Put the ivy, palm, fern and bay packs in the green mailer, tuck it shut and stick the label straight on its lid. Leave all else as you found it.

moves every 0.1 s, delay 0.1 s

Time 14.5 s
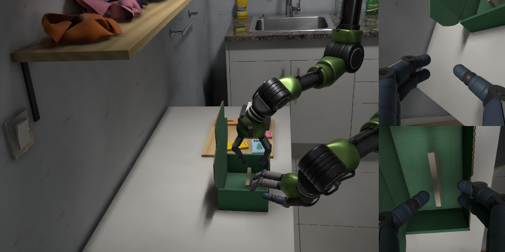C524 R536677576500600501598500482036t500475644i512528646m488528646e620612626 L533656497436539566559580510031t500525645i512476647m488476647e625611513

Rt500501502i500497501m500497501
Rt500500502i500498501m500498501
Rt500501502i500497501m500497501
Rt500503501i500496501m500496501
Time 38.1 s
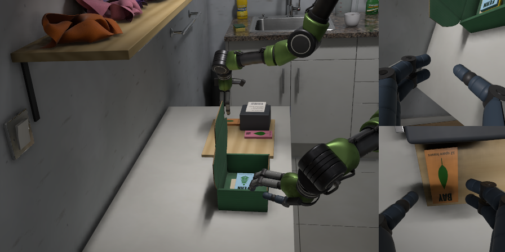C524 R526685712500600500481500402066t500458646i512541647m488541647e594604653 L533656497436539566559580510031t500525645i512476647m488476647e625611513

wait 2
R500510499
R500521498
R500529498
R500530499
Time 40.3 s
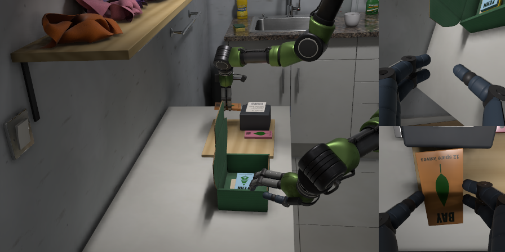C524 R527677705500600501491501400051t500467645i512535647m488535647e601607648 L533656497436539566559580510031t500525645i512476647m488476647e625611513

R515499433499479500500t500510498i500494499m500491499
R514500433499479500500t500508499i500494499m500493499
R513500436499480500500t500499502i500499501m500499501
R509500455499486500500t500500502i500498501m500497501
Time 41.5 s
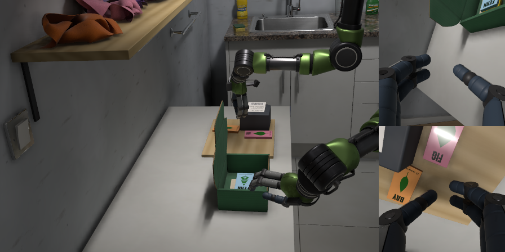C524 R535675671500600500528500404015t500486645i512518646m488517646e624613635 L533656497436539566559580510031t500525645i512476647m488476647e625611513

Rt500505500i500496500m500495500
Rt500505500i500496500m500495500
Rt500500501i500499500m500501500
Rt500486500i500509500m500511500
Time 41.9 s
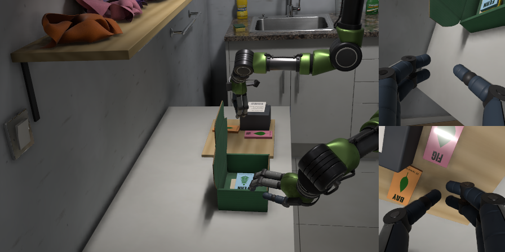C524 R535675671500600500528500404004t500491645i512513646m488511647e624613635 L533656497436539566559580510031t500525645i512476647m488476647e625611513

Rt500477500i500518500m500520500
Rt500472499i500524500m500525500
Rt500478500i500520500m500521500
hold
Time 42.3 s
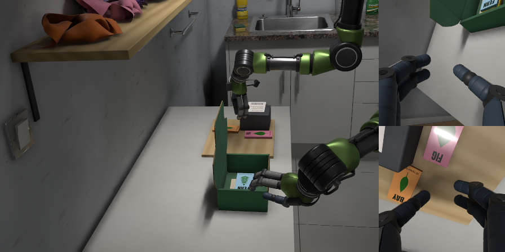C524 R535675671500600500528500404041t500471646i512529647m488528647e624613635 L533656497436539566559580510031t500525645i512476647m488476647e625611513

Rt500495500m500506500
hold
hold
hold
R495498512500509500500
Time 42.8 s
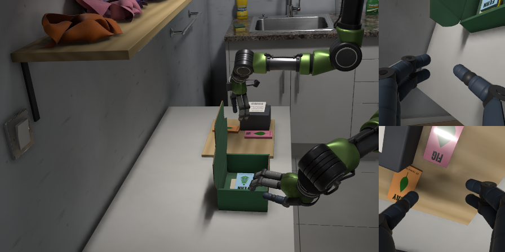C524 R535675671500600500528500404065t500458646i512541646m488541647e624613635 L533656497436539566559580510031t500525645i512476647m488476647e625611513

R489496525500518500500
R483495538500527500500
R480496543500531500500
R479505545500533500500
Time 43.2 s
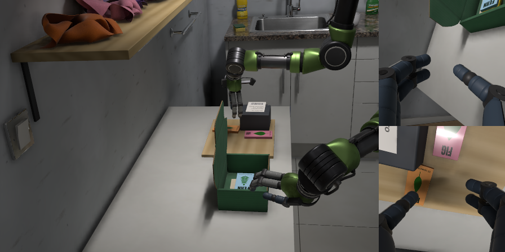C524 R531674680500600500506500400066t500458646i512541646m488541647e616612637 L533656497436539566559580510031t500525645i512476647m488476647e625611513

R481515542500531500500
R488526530500522500500
R494530517500512500500
R499522506
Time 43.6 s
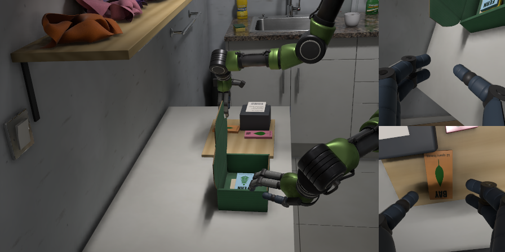C524 R524681693500600499472499404066t500458646i512541646m488541647e599607645 L533656497436539566559580510031t500525645i512476647m488476647e625611513

R500510501
hold
hold
hold
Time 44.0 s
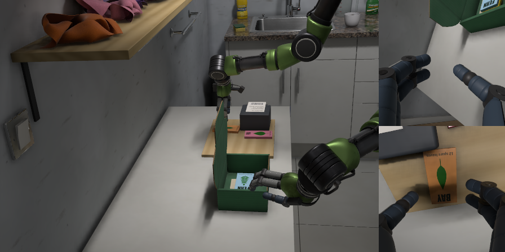C524 R523685693500600499470500405066t500458646i512541646m488541647e595605647 L533656497436539566559580510031t500525645i512476647m488476647e625611513

R501510500
R501521500
R502529499
R502530499
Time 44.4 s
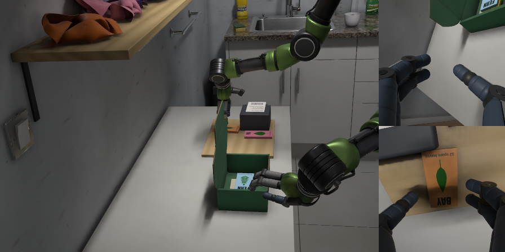C524 R523690693500600500470500404066t500458646i512541646m488541647e594605647 L533656497436539566559580510031t500525645i512476647m488476647e625611513

R502526499
R501520500t500504500i500496500m500496500
R501512500t500505500i500495500m500495500
Rt500505500i500495500m500495500
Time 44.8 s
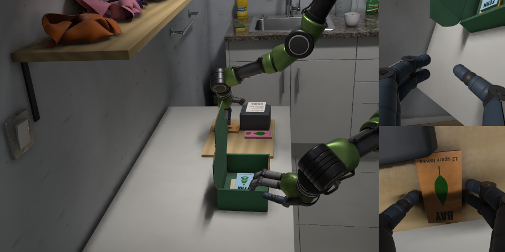C524 R523699693500600499470500404062t500460646i512539646m488539647e590603649 L533656497436539566559580510031t500525645i512476647m488476647e625611513

Rt500505500i500495500m500495500
Ri500495500
Rt500505500i500495500
R501500499t500505500i500495500m500495500
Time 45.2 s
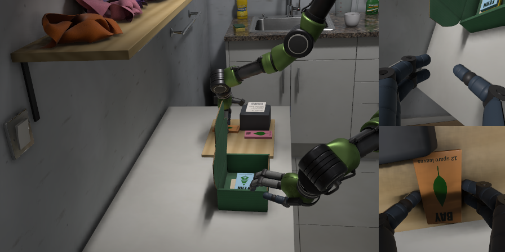C524 R523699693500600500470500404057t500462646i512534647m488538647e589602649 L533656497436539566559580510031t500525645i512476647m488476647e625611513

R497489496t500500499i500501500
R493475492m500495500
R489459481m500495500
R491452469500497500500i500499500m500495500
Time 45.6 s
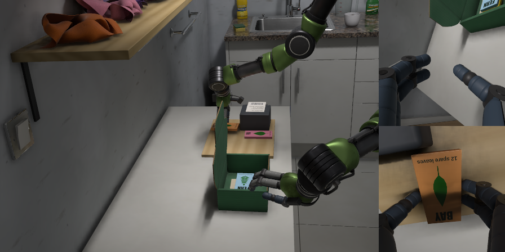C524 R521694692500600500470500404055t500462645i512535647m488534647e590603648 L533656497436539566559580510031t500525645i512476647m488476647e625611513

R502458454500491500500t500503500i500498500m500499500
R514469446500484500500t500508499i500495499m500497499
R526481441500478500500t500512499i500492499m500494499
R532488440500475500500t500510499m500492498
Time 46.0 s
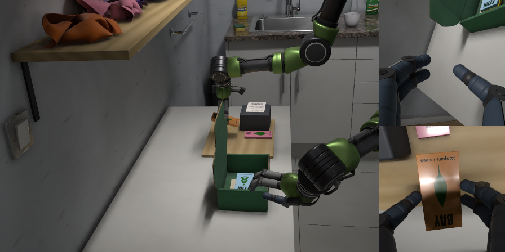C524 R523680676500600500483500402051t500465645i512531646m488534647e601608641 L533656497436539566559580510031t500525645i512476647m488476647e625611513

R534491439499473500500t500509499i500494499m500488498
R534492440499473500500t500509499i500494499m500487498
R533493440499473500500
R532494439500473500500i500495499
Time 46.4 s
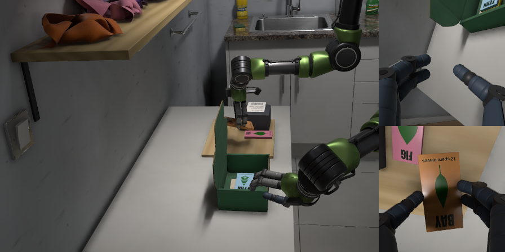C524 R536677655500600500515500401048t500466645i512528646m488533647e622612634 L533656497436539566559580510031t500525645i512476647m488476647e625611513

R527494437499472500500
R521495435499471499500
R512497433499470499500
R503499432499469500500
